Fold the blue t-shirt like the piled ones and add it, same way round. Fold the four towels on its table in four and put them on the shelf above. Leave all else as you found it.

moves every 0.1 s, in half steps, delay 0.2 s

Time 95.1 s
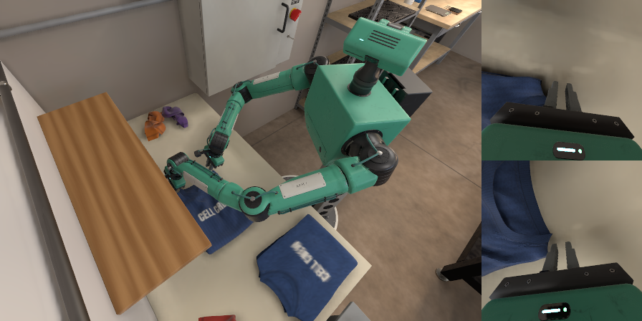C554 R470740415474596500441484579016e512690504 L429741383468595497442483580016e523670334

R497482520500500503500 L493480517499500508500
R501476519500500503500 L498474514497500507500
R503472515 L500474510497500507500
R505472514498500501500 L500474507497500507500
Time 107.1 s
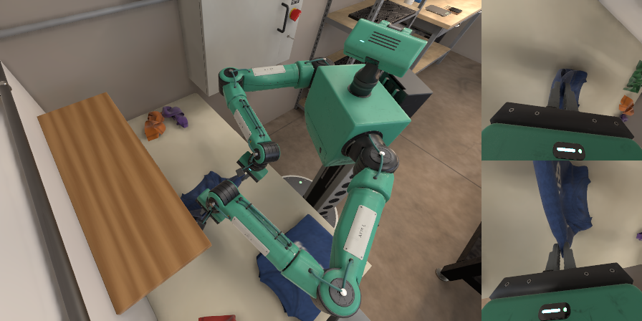C554 R509696377464593511427465559008e497636459 L477697334464593511427465559009e567651268

R478460541509486506500 L505460524509486509500
R479462542510486507500 L506462523509486509500
R478464541509486509500 L508466521510484507500
R477468536509484509500 L508468521507484507500
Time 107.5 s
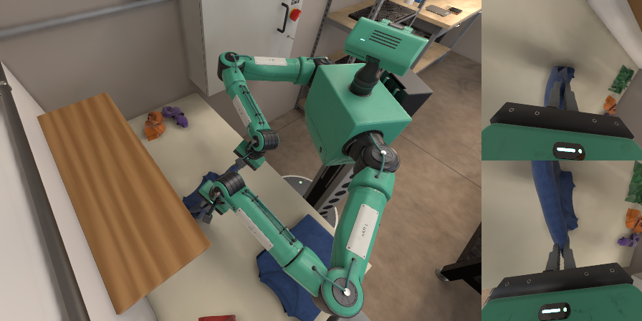C554 R504688385459590513423458548008e497626466 L478689339458590512424458549008e567649268

R477472534507482507500 L508472521507484507500
R478476531506482508500 L510474520507482507500
R477476529506482508500 L508474519506482508500
R480478527506482508500 L508476519506482508500
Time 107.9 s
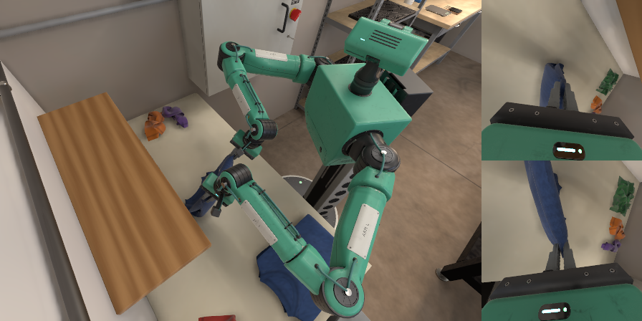C554 R499681392453587512420451536008e497621474 L479683343452587512421451536008e566649268

R480478527506482508500 L510478517506482508500
R477478526506482508500 L510480517505482506500
R477480526506482505500 L511480519505482506500
R476482525506482505500 L511482519506482508500
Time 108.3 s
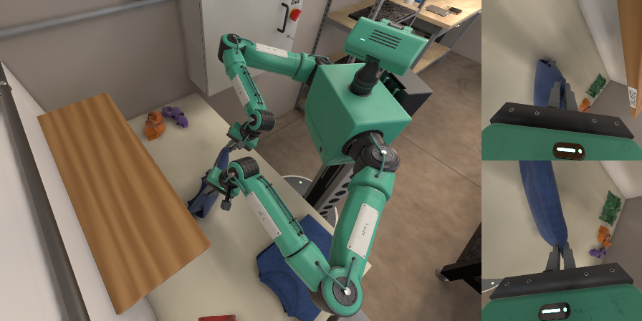C554 R495677397447584510419446525008e497618480 L480679346447584509420446525008e566649269

R478484524506484508500 L510484517507484507500
R478486521506482508500 L512486516507482507500
R480490520506482508500 L512488513505482506500
R488494514 L510492510504490505500
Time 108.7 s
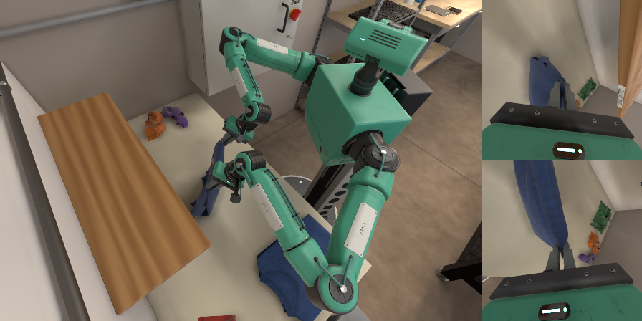C554 R489673403441581506420441510008e499615489 L482675350441581505420441510008e563649270

hold
hold
hold
L501498502
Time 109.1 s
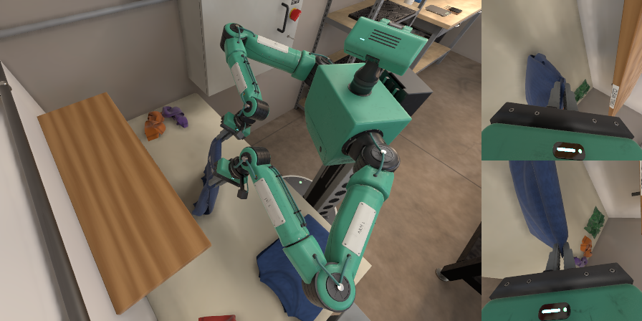C554 R486673405439579503421439504008e499614492 L484674351438579503421438504008e562649271

hold
R502492503e503490500 L502492503e500490503
R502480503e503476500 L502480503e497476502
R502464503e500466500 L503462500e497466502
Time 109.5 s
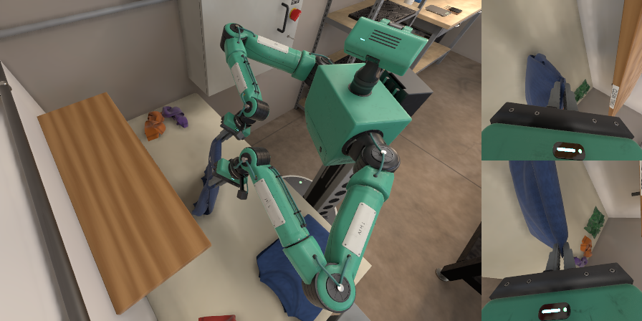C554 R486673404439579503421439504008e499613492 L484674351439579503421439504008e562648271

R502452503e500458500 L504450502e497458502
R502446503e501456502 L502446503e495454504
R501450502e500460500 L502450503e495458504
R501458502e499462498 L501458502e497462502
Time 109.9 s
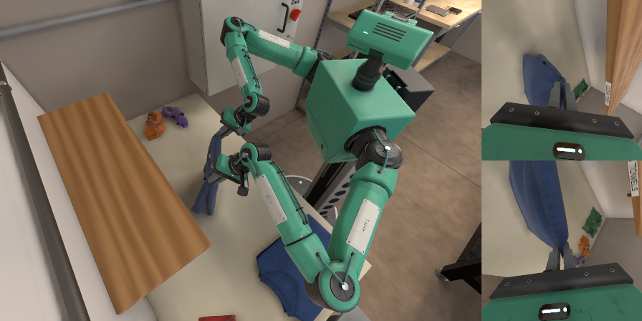C554 R486666405439579503421439504008e500607492 L484667351439579503421438504008e562642271

R503458500e499460498 L501458502e497460502
R504458502e500460500 L501458502e497460502
R504460502e498464501 L504460502e497464502
R502460503e498464501 L504460502e497464502
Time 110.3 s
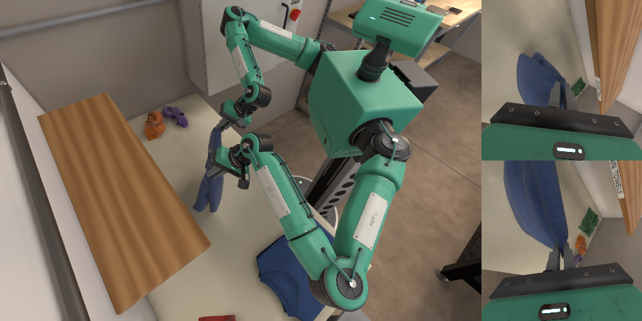C554 R486655404439579503421439504008e500596492 L483656351439579503421439504008e562631271

R502466503e497466500 L501464502e498464501
R501480502e497478500 L501478502e498474501
hold
hold
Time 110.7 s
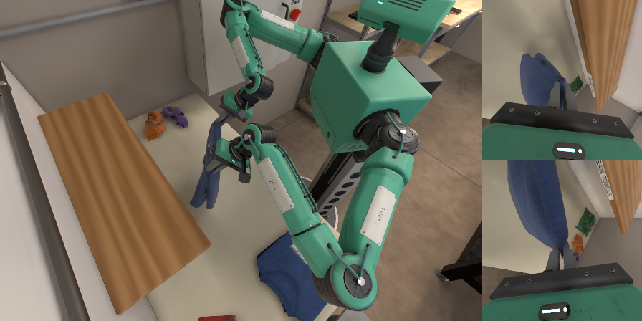C554 R486648404439579503421439504008e500590492 L484650351439579503421438504008e562625271

R502496503
hold
hold
hold
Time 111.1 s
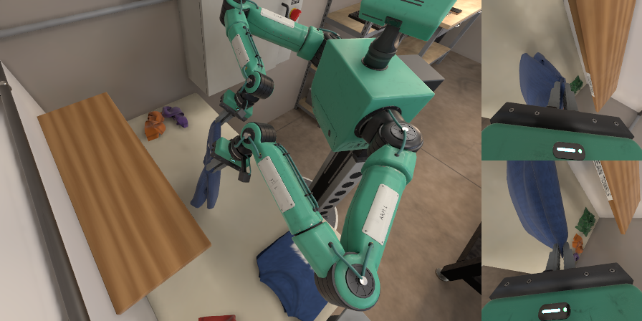C554 R486648404439579503421439504008e500589492 L483649351439579503421439504008e562623270

B497501506
B492503517
B487504529
B482506540
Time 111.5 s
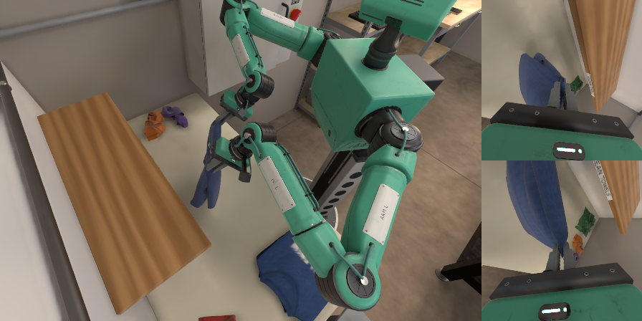C554 R486648403439579502421439503008e500589489 L485649350439579502421439503008e567623269

B477508551
B472509560
B469509567
B467509572
